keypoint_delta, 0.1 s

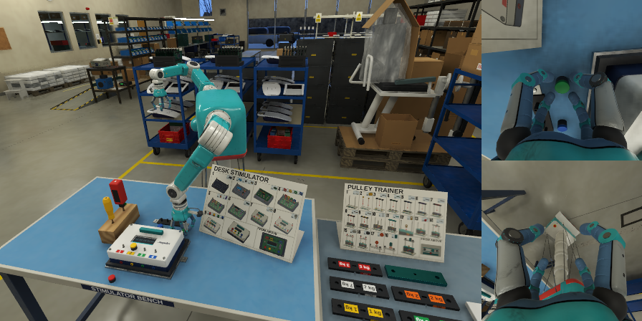R -536 478 1739, 1 100 0, 99 -1 15, 72, tips 0 -43 123, 43 0 123, 0 43 123, -43 0 123. L -266 788 892, 0 100 1, 47 1 -88, 36, tips 0 25 123, 25 0 123, 0 -25 123, -25 0 123. Base. Camera 800, -1 45 89, 100 2 0

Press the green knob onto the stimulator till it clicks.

R500500500505500501496500499t500500499i500500499m500501500r500500500 L500504500502500495498500503t500500500i500500500m500500499r500500499 B500500500
